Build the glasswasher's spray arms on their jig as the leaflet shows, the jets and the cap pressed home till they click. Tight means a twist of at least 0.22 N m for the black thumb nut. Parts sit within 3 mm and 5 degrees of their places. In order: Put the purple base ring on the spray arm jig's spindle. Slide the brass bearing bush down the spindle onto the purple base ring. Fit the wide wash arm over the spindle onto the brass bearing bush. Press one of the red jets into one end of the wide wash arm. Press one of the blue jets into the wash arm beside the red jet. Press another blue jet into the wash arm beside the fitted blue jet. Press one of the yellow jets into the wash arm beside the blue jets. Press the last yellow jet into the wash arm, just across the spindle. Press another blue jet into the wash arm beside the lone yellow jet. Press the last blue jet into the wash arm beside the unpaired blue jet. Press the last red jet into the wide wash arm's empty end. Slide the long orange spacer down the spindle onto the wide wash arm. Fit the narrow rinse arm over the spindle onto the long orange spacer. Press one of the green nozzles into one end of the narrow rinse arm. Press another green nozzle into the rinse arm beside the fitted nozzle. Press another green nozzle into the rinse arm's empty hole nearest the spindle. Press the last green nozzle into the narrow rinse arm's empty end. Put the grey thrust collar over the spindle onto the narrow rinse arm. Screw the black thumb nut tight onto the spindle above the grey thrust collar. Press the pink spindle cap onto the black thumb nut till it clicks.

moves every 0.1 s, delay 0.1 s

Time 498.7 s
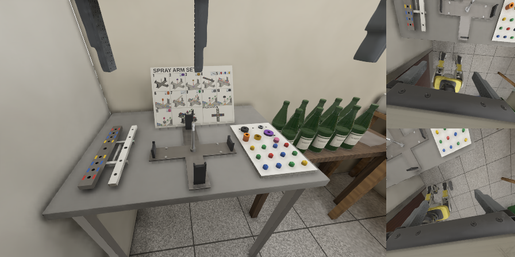C534 R567511295500600500600500498110e604479237 L490515301500600500600500498110e427477269 E501534

hold
R500497500 L500497500
R500491500e500491500 L500490500e500491500
R500484500e501482500 L500483500e500482500
R500481500e501479500 L500481500e499479500
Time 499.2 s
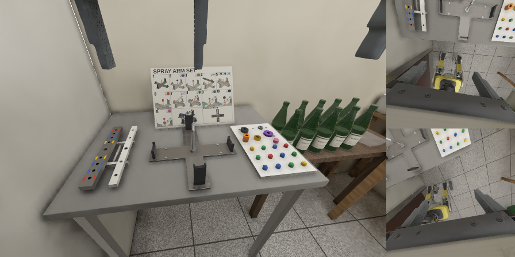C534 R567510295500600500600500498110e604480237 L490514301500600500600500498110e428479269 E501534

R500485500e501484500 L500486500e499484500
R500493500 L500493500
hold
hold
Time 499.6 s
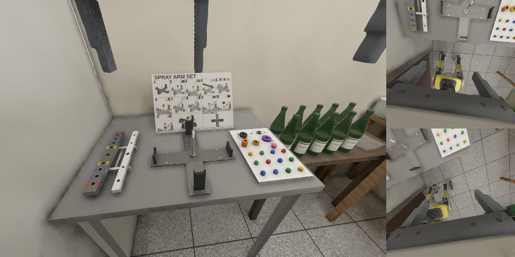C534 R567511295500600500600500498110e604479237 L490515301500600500600500498110e427477269 E501534

hold
hold
B499500498
B498500489
B495500476
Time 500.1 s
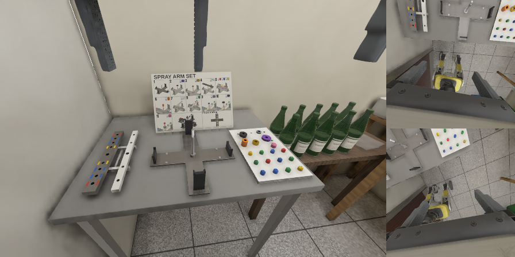C534 R567511295500600500600500498110e604479237 L490515301500600500600500498110e427477268 E501534

R501500499 B493500463
L502500499 B490500452
B488501442
R501500499 B486501434
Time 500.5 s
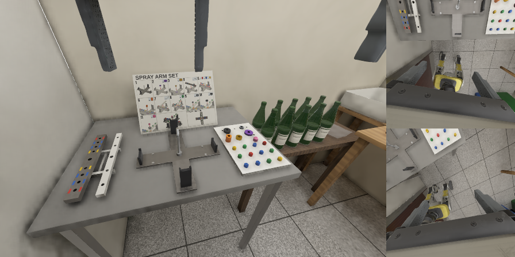C534 R568511294500600500600500498110e604479237 L490515301500600500600500498110e428477269 E501534

B485501428
B484501425
B484501424
B485501425
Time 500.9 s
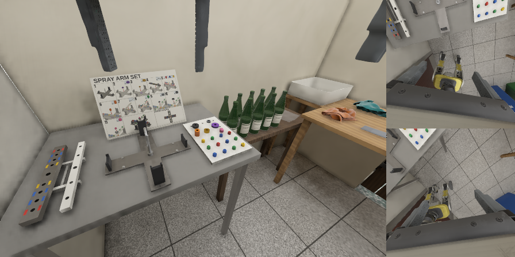C534 R568511294500600500600500498110e604479241 L490515301500600500600500498110e426477267 E501534

B486501428
B486501434
B488501443
B490501453
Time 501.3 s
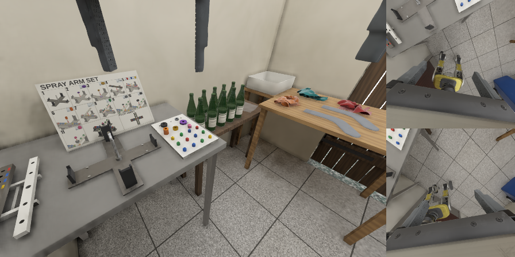C534 R568511294500600500600500498110e604479240 L490515301500600500600500498110e427477268 E501534

B493500464
R499500502 B495500477
B499500490
L498500500 B507500491
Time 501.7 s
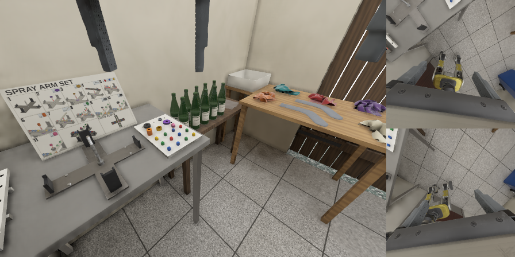C534 R568511295500600500600500498110e604479237 L490515301500600500600500498110e427477269 E501534

R498500501 L498500501 B520500480
R500501502 B535499464
R502501503 B547498452
L502501503 B555497443
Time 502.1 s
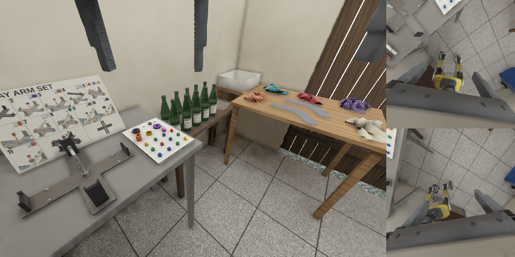C534 R568511294500600500600500498110e604479237 L490515301500600500600500498110e428478269 E501534

B559497439
L501500500 B557497441
B550497448
B540498458
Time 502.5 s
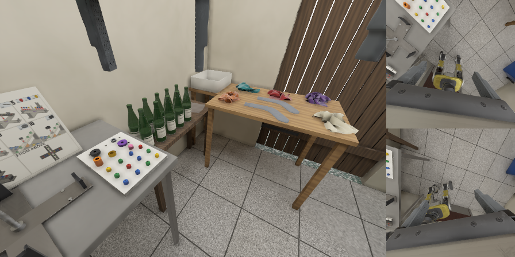C534 R568511294500600500600500498110e604479236 L490515301500600500600500498110e427477264 E501534

B527499471
B511500487
R498499498 L498499497 B501500501
B498500511
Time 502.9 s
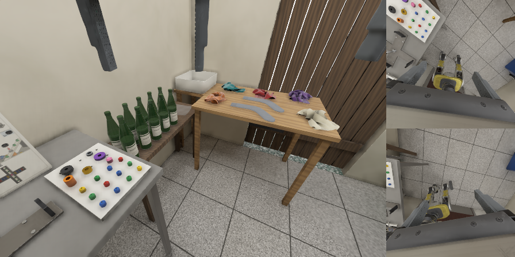C534 R568511295500600500600500498110e604479236 L490515301500600500600500498110e428477268 E501534

B500500518
B501500524
B502500531
B502500537
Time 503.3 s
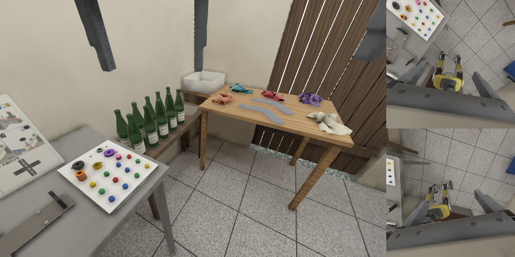C534 R567511295500600500600500498110e604479237 L490515301500600500600500498110e427477268 E501534

B502500544
B502500550
B503500556
R499500500 L499500500 B503500561
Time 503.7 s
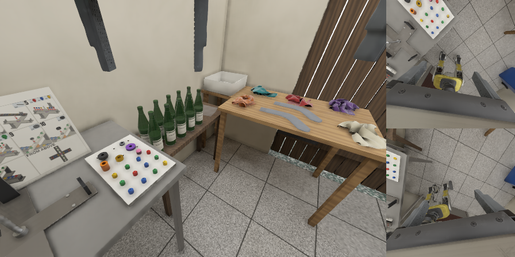C534 R567511295500600500600500498110e604479235 L490515301500600500600500498110e428477270 E501534

R499500501 B503500566
B503500570
B503500574
B503500578
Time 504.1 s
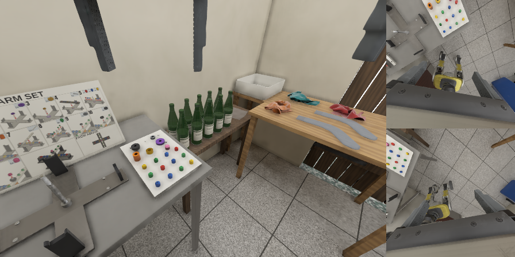C534 R567511295500600500600500498110e604479234 L489515301500600500600500498110e429478271 E501534

B503501581
B503501582
L499500500 B503500583
B503500584
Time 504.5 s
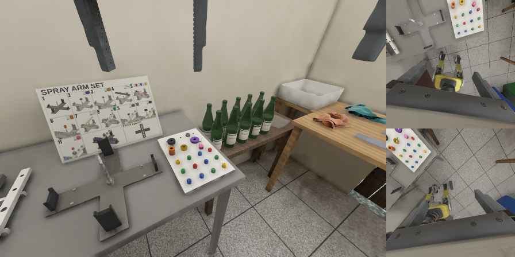C534 R567511295500600500600500498110e604479237 L489515301500600500600500498110e427478269 E501534

B503500585
B503500585
B503500584
B504501581
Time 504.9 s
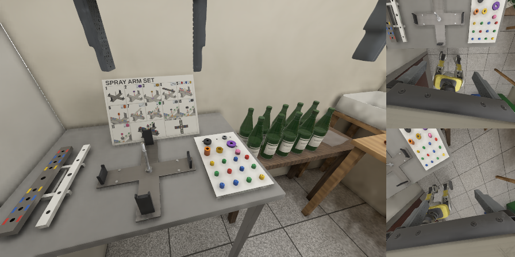C534 R567511295500600500600500498110e604479237 L489515301500600500600500498110e427478269 E501534

B504501579
B503500576
B502500573
B502500569
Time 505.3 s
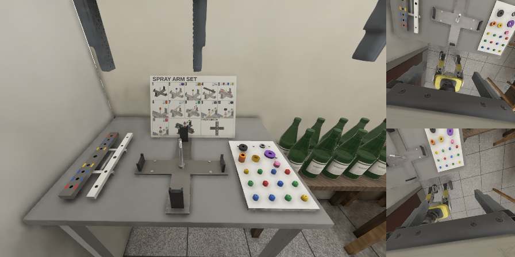C534 R567511295500600500600500498110e604479234 L489515301500600500600500498110e429478270 E501534

B503500564
B503500559
B502500554
B501500548
